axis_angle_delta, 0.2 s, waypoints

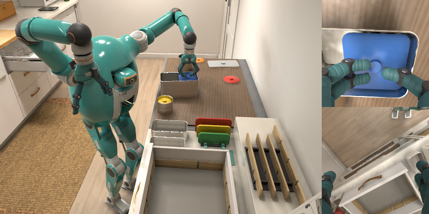R 386 -420 1238, 0 0 -100, 0 100 0, 126, tips 0 -75 146, 12 74 147, -12 74 147. L 318 347 990, -1 -1 -100, 80 59 -2, 15, tips 0 18 130, 12 -15 131, -12 -14 131. Base. Camera 1060 -914 1731, -50 67 -55, 81 59 -3

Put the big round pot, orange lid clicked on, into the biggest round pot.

right position: 0.0 0.0 0.0
left position: -0.4 1.0 1.9; rotation: 0.00 0.00 -1.00 1.0; gripper: 2.8; thumb: 0.0 0.5 -0.1; index: 0.0 -0.7 0.0; middle: 0.0 -0.7 -0.1
base: 0.0 0.0 0.0
